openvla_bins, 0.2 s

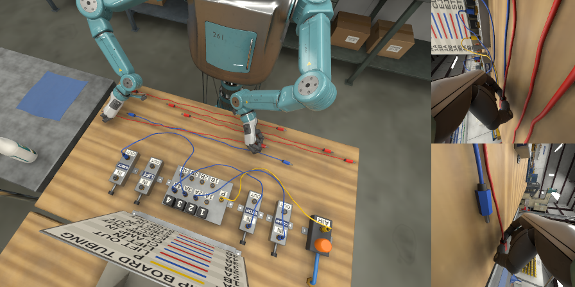R -500 -138 939, -71 7 70, -31 87 -39, 2, tips 17 34 106, 19 58 107, 6 44 65. L 198 14 869, 71 48 51, 30 -87 39, 2, tips 18 -34 106, 18 -58 107, 6 -43 66. Base. Camera 806, 0 -42 -91

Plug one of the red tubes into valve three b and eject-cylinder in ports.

128 125 121 128 128 128 0 127 123 132 127 132 133 128 128 126 128 125 121 128 128 128 0 127 133 132 127 123 133 128 128 126 128 128 128
